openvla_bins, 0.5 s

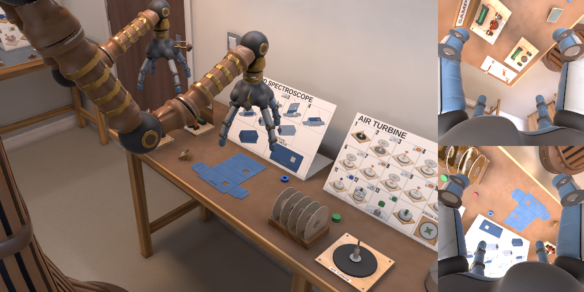R 101 -48 1372, 0 84 54, -56 -44 70, 195, tips 0 -110 179, 109 0 179, 0 109 179, -109 0 179. L -222 -270 1757, 0 84 54, 56 44 -70, 195, tips 0 110 179, 110 0 179, 0 -110 179, -110 0 179. Base. Camera 978, -1 -84 -54

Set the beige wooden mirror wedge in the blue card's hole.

127 128 128 128 128 128 255 128 128 128 128 128 128 128 128 128 128 128 128 127 128 128 128 128 128 255 128 128 128 128 128 128 128 128 128 128 128 128 195 140 152
